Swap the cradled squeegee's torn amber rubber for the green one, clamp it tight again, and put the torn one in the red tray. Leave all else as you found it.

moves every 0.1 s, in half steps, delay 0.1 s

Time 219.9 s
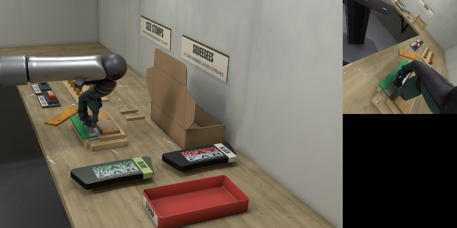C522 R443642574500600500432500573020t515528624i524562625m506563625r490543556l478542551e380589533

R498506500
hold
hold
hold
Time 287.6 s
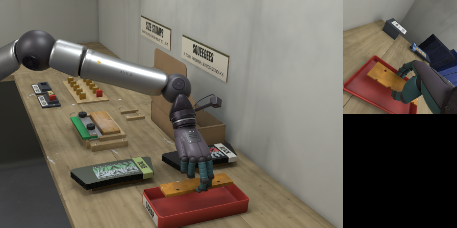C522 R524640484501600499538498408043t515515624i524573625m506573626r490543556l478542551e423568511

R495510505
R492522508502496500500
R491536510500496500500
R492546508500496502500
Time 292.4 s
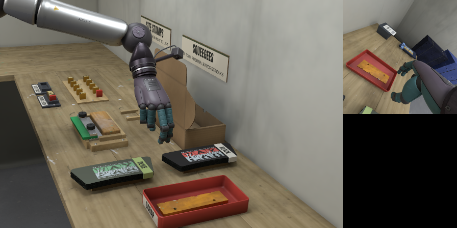C522 R499612493500600500541500409057t515511624i524582625m506583626r490540566l479539560e398538512

hold
hold
hold
hold
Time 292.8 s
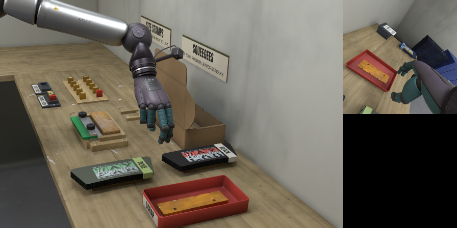C522 R499612493500600500541500409057t515511624i524582625m506583626r490540566l479539560e399538512

done
